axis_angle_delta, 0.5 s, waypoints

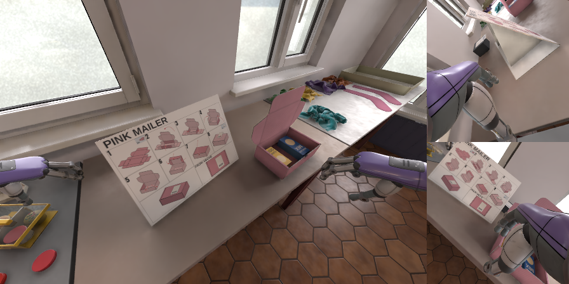R 392 -292 982, 16 20 -97, 60 76 26, 60, tips 15 9 125, 24 85 125, 6 85 125, -10 40 66. L 332 470 944, 15 7 -99, -74 67 -7, 96, tips 15 12 123, 24 -104 125, 6 -106 125, -10 -40 66. Base. Head 6 43. Camera 172 8 1307, 73 7 -68, 10 -100 0

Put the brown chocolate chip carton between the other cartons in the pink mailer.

right position: 0.1 0.0 0.0; gripper: 6.1; thumb: 0.0 0.0 0.0; index: 0.0 0.0 0.0; middle: 0.0 0.0 0.0; ring: 0.0 0.0 0.0
left position: 18.5 -4.8 -3.8; rotation: 0.76 -0.43 -0.48 1.4; thumb: 0.0 0.0 0.0; index: 0.0 -0.1 0.0; middle: 0.0 0.0 0.0; ring: 0.0 0.0 0.0
base: 0.0 0.0 0.0
head: -0.1 0.0
